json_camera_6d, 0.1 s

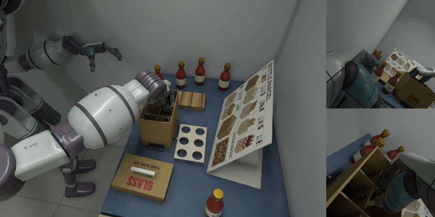R 24 -8 921, 33 65 68, 11 -75 66, 1, tips 22 46 153, 30 68 154, 5 67 154. L -291 -233 1119, 48 79 -39, -87 48 -9, 119, tips 21 13 152, 30 -130 154, 6 -130 154. Camera 776, -3 -70 -72
{"right": {"position": [0.024, -0.008, 0.921], "rotation": [-0.937, 0.146, 0.317, 0.106, -0.745, 0.659], "gripper": 0.001, "thumb": [0.022, 0.046, 0.153], "index": [0.030, 0.068, 0.154], "middle": [0.005, 0.067, 0.154]}, "left": {"position": [-0.291, -0.233, 1.119], "rotation": [-0.113, -0.386, -0.915, -0.873, 0.479, -0.095], "gripper": 0.119, "thumb": [0.021, 0.013, 0.152], "index": [0.030, -0.130, 0.154], "middle": [0.006, -0.130, 0.154]}}

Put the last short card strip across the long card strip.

{"right": {"position": [0.024, -0.008, 0.920], "rotation": [-0.937, 0.147, 0.317, 0.106, -0.745, 0.658], "gripper": 0.006, "thumb": [0.022, 0.043, 0.153], "index": [0.030, 0.071, 0.154], "middle": [0.005, 0.070, 0.154]}, "left": {"position": [-0.291, -0.233, 1.119], "rotation": [-0.113, -0.386, -0.915, -0.872, 0.480, -0.094], "gripper": 0.119, "thumb": [0.021, 0.013, 0.152], "index": [0.030, -0.130, 0.154], "middle": [0.006, -0.130, 0.154]}}
